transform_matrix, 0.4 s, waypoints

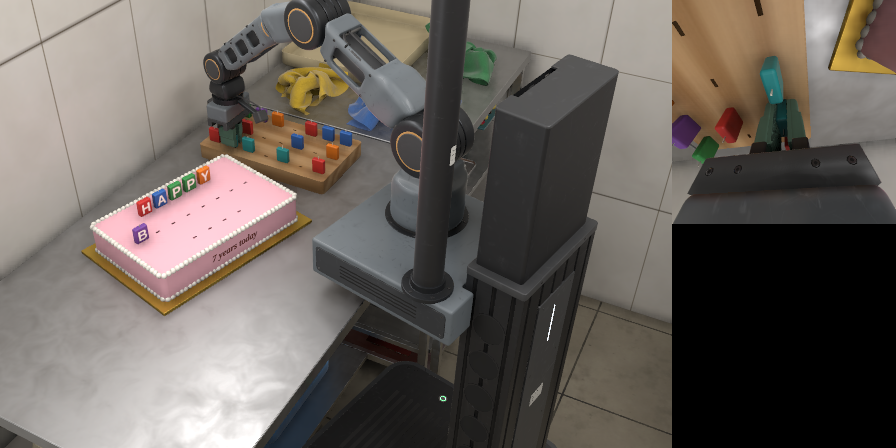R 620 -21 55, 0 0 -100, -20 98 0, 11. Base. Camera -643 1088 1082, 52 -60 -61, -76 -65 0
matrix: -0.980 -0.201 0.004 0.620 -0.201 0.980 0.003 -0.021 -0.005 0.002 -1.000 0.055; gripper: 0.011
base: 0.000 0.000 0.000

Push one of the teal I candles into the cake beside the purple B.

matrix: -0.985 -0.171 0.003 0.615 -0.171 0.985 0.004 -0.015 -0.003 0.004 -1.000 0.135; gripper: 0.000
